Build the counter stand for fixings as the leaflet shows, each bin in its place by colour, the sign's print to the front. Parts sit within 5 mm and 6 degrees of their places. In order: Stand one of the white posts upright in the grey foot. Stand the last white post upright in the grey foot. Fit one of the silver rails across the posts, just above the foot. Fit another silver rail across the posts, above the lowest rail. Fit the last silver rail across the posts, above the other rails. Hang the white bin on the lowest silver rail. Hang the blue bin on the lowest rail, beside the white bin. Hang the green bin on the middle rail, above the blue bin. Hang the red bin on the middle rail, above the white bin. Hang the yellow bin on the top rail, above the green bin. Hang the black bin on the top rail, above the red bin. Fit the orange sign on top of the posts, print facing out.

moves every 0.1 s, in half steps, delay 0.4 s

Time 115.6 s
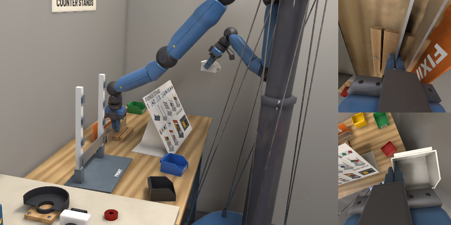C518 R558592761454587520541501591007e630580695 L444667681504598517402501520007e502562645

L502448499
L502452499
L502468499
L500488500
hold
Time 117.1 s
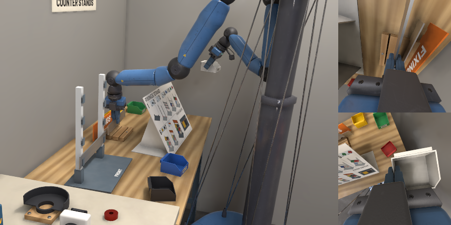C518 R558592761454587520541501591007e630580695 L446651666505598519401502514007e519574631

L571528404497502490500
L572534409497504487500
L549520402498504488500
L517498392498506491500
L491476388497510497500
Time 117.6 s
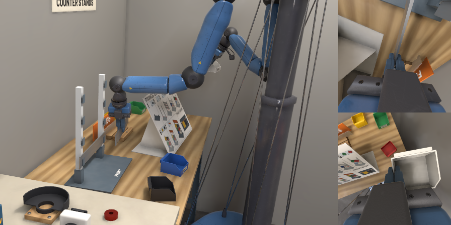C518 R558592761454587520541501591007e630580695 L459651635509597521401507508007e534579622

L471458389497514500500
L462446394498516501500
L457436401498516504500
L450430409498512507500
L441424419499504508500
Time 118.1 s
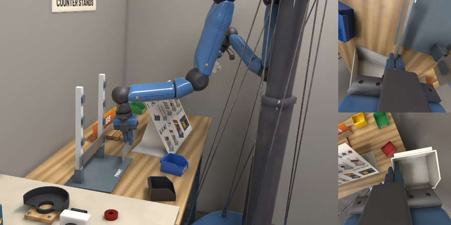C518 R558592761454587520541501591007e630580695 L466651607517597519402514515007e530578616

L432420437499496511500
L426422455499490514500
L437436474500488513500
L456452485502490509500
L476474494
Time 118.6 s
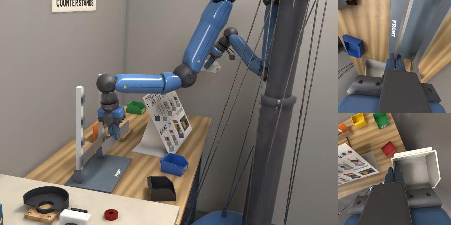C518 R558592761454587520541501591007e630580695 L454635584514598517403509524007e519573607

L493492498500498503500
hold
hold
L490498503
L478498505502502499500
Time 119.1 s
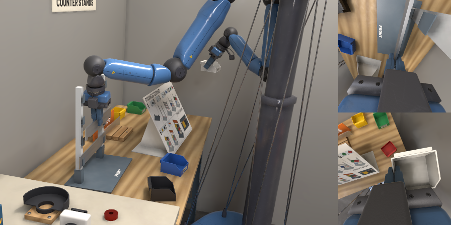C518 R558592761455587520541501591007e630580695 L440620576503598518401501516007e509567601

L477500504
L478502502
L488508502
L497512500
L503518500
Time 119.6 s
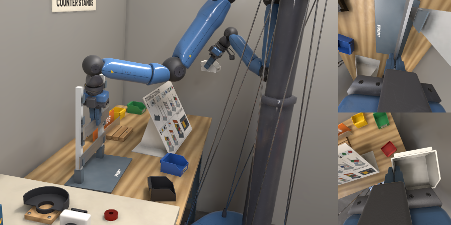C518 R558592761454587520541501591007e630580695 L437620577503598518401500516007e506565601

L503522500
L503526500
L500526500
L500514500
L500502500
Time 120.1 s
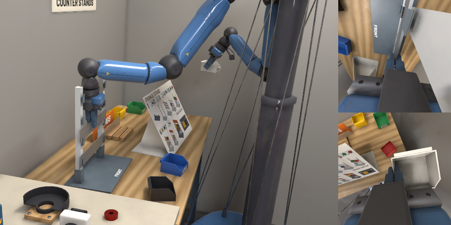C518 R558592761454587520541501591007e630580695 L435624577503598518401500516007e505565601

hold
hold
L502502499500500500512
hold
hold
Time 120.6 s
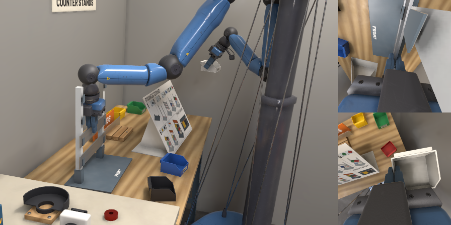C518 R558592761454587520541501591007e630580695 L435628577503598518401500516007e505565601

L500502500
hold
hold
L500484497
L499458493
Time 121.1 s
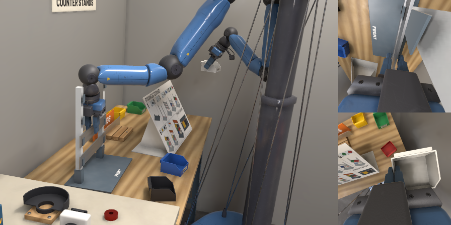C518 R558592761454587520541501591007e630580695 L435628577503598518401500516019e505565601

L504446489497502500503
L510446487494508499500
L531466490492514496500
L560492500486520493500
L579520520485522489500
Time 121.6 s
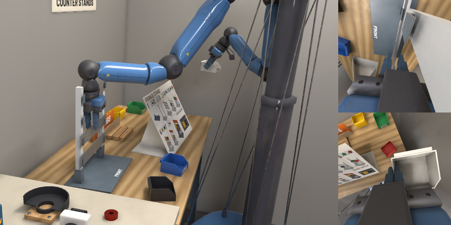C518 R558592761454587520541501591007e630580695 L435621576503598517401500517019e505565600

L584544545489518486500
L577556568494508487500
L569554586498498488500
L559544596500492490500
L553534604502490493500
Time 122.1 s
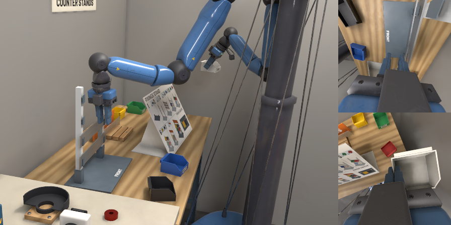C518 R558592761455587520542501591007e630580695 L449620578511599506405508532022e513570605

L537518610503490497500
L510500616505490503500
L481482615506490508500
L453470606507492512500
L434460599509494514500
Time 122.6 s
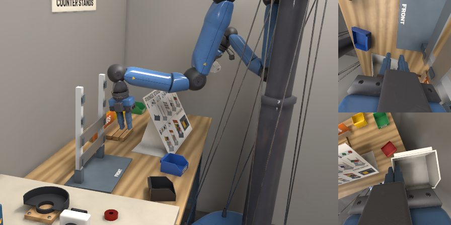C518 R558592761455587520542501591007e630580695 L466632603519598505405517528022e531578617

L430456594510494512500
L440460584510494512500
L457468564509496511500
L475478539505496506500
L490490516503498503500
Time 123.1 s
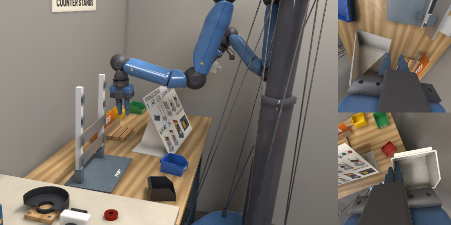C518 R558592761454587520541501591007e630580695 L457625633509599511403507521022e532578623

L497496503
hold
hold
hold
R500500500 L500502500
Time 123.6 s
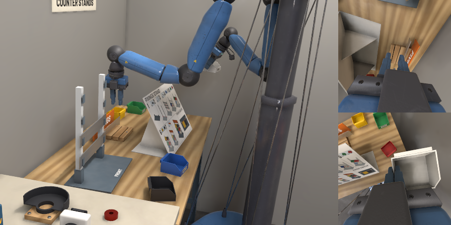C518 R558592761454587520541501591007e630580695 L449620645503599516402500519022e525576626

R500510500e500510500 L500510500e500510500
R502526499e500526500 L502526499e500526500
R502538499e502538499 L502538499e500538500
R500544500e502540499 L500544500e500542500
R500542500e500540500 L500542500e500540500
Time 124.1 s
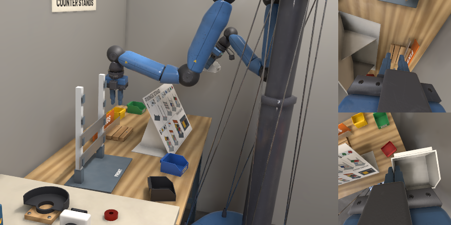C518 R558592761454587520542501591007e630580695 L448620645503599516402500519022e525576626

R500530500e497540503 L500532500e498540501
R500514500e495524504 L500516500e497524500
L500502500
hold
hold
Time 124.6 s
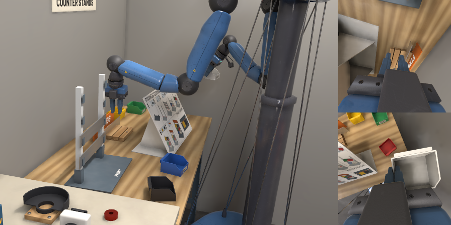C518 R558604761454587520542501591007e630592695 L449632645503599516402500519022e525588626

hold
L488510520
L473520543502502499500
L462528567
L456534585500502497500
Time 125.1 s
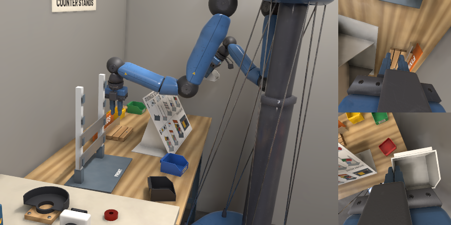C518 R558604761454587520541501591007e630593695 L449632645503599516402500519022e525589626

L461538597
L468540602502502499500
L482546598
L495552588
L501550564501500504500
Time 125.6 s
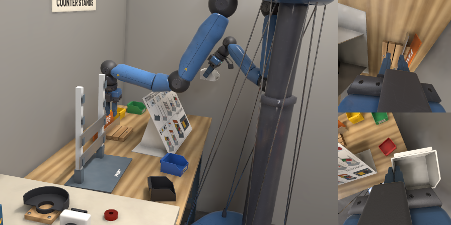C518 R558604761455587520542501591007e630593695 L439640665505598517402502520022e513584633

L502540537499498506500
L503522516
L499506506
L500500500501500502500
hold
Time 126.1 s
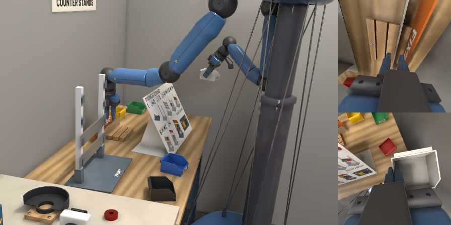C518 R558604761455587520542501591007e630593695 L437652684505598517402501521022e506578642

hold
L498518501
L498536504
L498542507
L499540506
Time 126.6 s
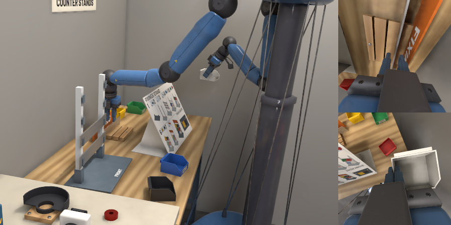C518 R558604761454587520541501591007e630593695 L437654686503599517402500520022e506578643

L499532506
L501526504
hold
L501502502
hold
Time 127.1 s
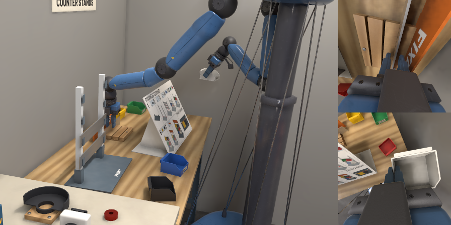C518 R558604761455587520541501591007e630593695 L436665687504599517402500520022e500573646

L502500499502500499477
hold
hold
hold
hold
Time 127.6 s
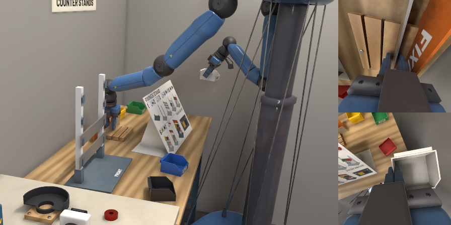C518 R558604761454587520541501591007e630593695 L437666687504598517402500520022e499572647

hold
L500498500
L500486500
L500472500
L500458500
L502446499
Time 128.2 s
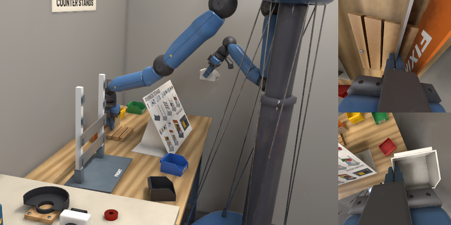C518 R558604761454587520541501591007e630593695 L436666687504598518402500520007e499572647

L500448500
L500462500
L500480500
hold
hold
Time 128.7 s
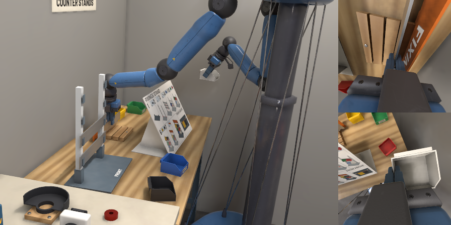C518 R558604761455587520541501591007e630593695 L437656687504598518402500520007e505577644

R502478499 L513482510500502500500
R503458500 L531464521
R501452502 L550450532500502500500
R501460502 L565440535500504500500
R502476499 L576434533
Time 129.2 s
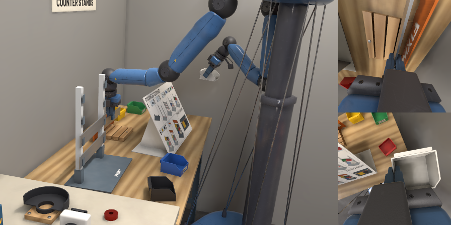C518 R558604761455587520541501591007e629593696 L437652688504598518402500520007e506578644

R502492499 L584436526
L589440523
L591442518502498499500
L591446513
L587452511499498498500
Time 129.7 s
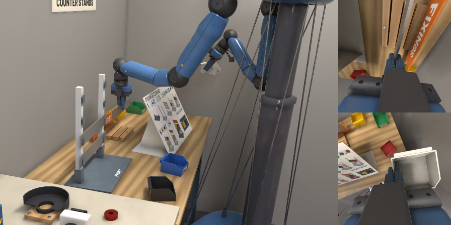C518 R558595761455587520542501591007e625593701 L451639695503598517403499523007e517584644

L569464508
L548476504
L523488502
hold
L500500500
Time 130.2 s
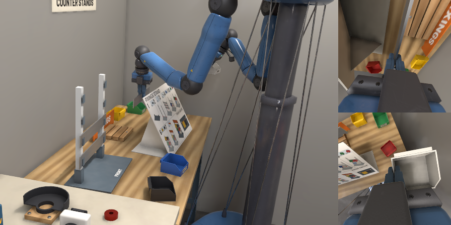C518 R558594761454587520541501591007e625593701 L477622700503598517402499521007e533590639

hold
hold
B500501505
B500503513
B500506522
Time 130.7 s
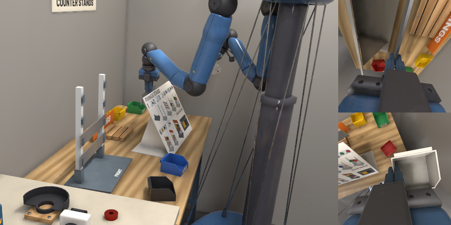C518 R558595761454587520541501591007e625593701 L482620700504598517402500521007e534590639

B500509531
B500511540
B499513548
B499514554
B499516561
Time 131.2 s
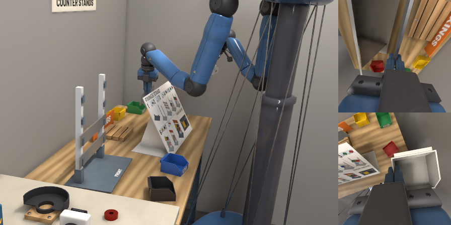C518 R554595758454587518538501592007e623593701 L480620695503598517402500517007e534590635

R502498499 B499517566
B499518571
B498519574
B498520577
B498521579
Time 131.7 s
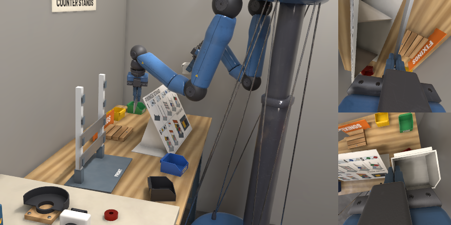C518 R529595741451587509520501598007e608593698 L468620665500598518400500498007e534590616

B499521579
B499520578
B499520577
B498519574
B498518570
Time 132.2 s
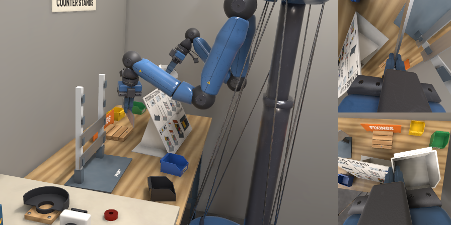C518 R500595706451587495490501600007e588593688 L464620616495598517405500469007e540590589

B499517565
B500516559
B499513552
B499511545
B500510538
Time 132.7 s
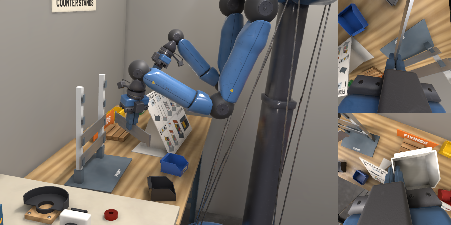C518 R481595661455587479460501592007e569593670 L475620564490598514419500441007e557590560

B500508529
B500505520
B500502511
hold
hold
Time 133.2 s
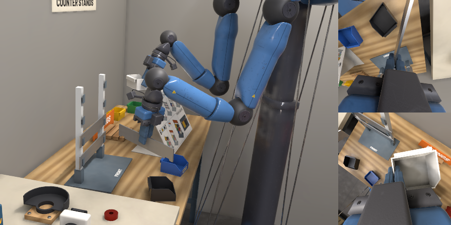C518 R477594634459587472444501583007e562593659 L488620537487598512431500428007e569590549

hold
hold
hold
hold
L479498509500510500500
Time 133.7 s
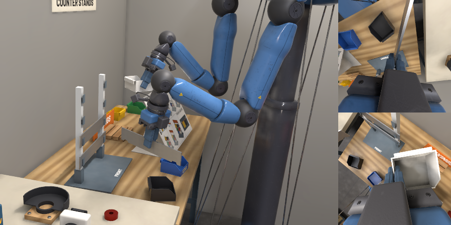C518 R476595629460587470442501581007e562593658 L491620533487598512433500426007e570590548

L454496525501522498500
L431492540501534498500
L416488554501542498500
L414482564501546496500
L418476570501548496500
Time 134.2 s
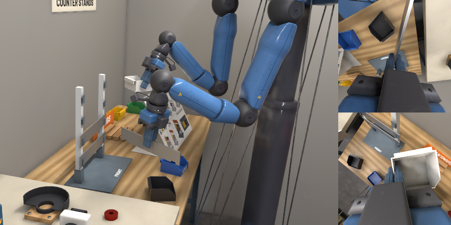C518 R477594629460587471442501581007e562593658 L488620535488598513429500430007e565589548

L424470576503546499500
L429464580504544500500
L433460582504544501500
L436458580501542503500
L439454577500538506500
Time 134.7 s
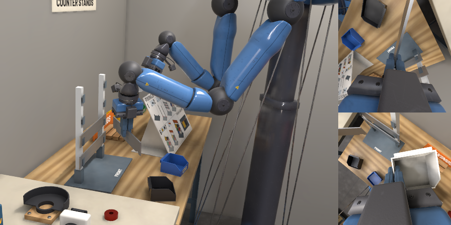C518 R476595630460587471442501581007e562593658 L465616552498599517406504465007e541577551

L445452573502536507500
L459462557500528506500
L473472537500518504500
L487484518501508503500
hold
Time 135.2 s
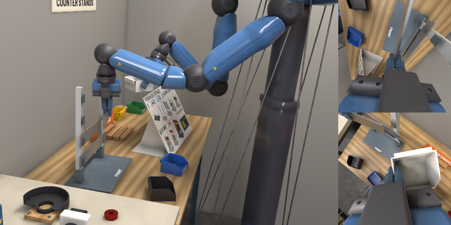C518 R476595630460587470442501581007e562593658 L447605574503598518400502505007e522559560

hold
hold
L492498499
L482496497
L479496499
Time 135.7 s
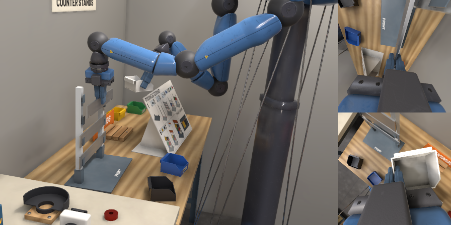C518 R476595630460587470442501581007e562593658 L442600581503598518401500516007e519554563

L480498501
L482498502
L486498503
L491504501
L496512500
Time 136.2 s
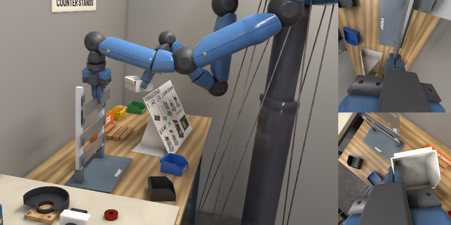C518 R476595630460587470442501581007e562593658 L439600581503598518401500516007e516550563

L500520500
L502522501
L503528499
L503528499
L503516499
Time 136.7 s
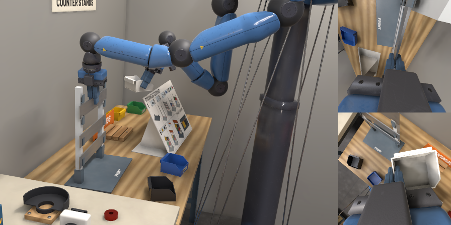C518 R476595630460587470442501581007e562593658 L435602581503598518401500516007e513545563

hold
L502500501
hold
L500500500500500500512
hold
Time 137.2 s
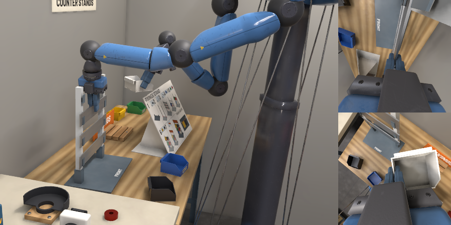C518 R476595630460587470442501581007e562593658 L435608581503598518401500516007e513545563

hold
hold
L500496500
L501474496
R497498497 L502452490
R479498488497506503500 L509454486501504503500
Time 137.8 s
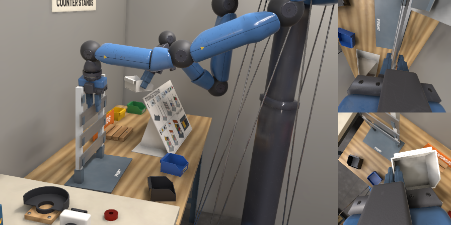C518 R476595630460587470442501581007e562593658 L435608581503598518401500516019e513545563

R459500474492514504500 L521468484502510505500
R442508457489520502500 L544498480501518509500
R435518446487526500500 L565522475501526513500
R450544441491530490500 L586536470500534517500
R471572442495532479500 L599538464499542521500
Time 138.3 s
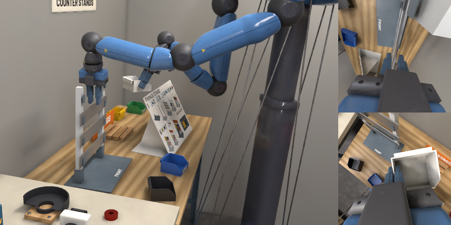C518 R472595627458585470446502584007e559593657 L438599579501598518402497520019e516551561

R489590445500534472500 L605538458495544524500
R498596448502536471500 L606536457493546525500
R501598447507536477500 L605532454488548526500
R498596444509536482500 L604526451483548528500
R493588440512534492500 L603518447476546529500
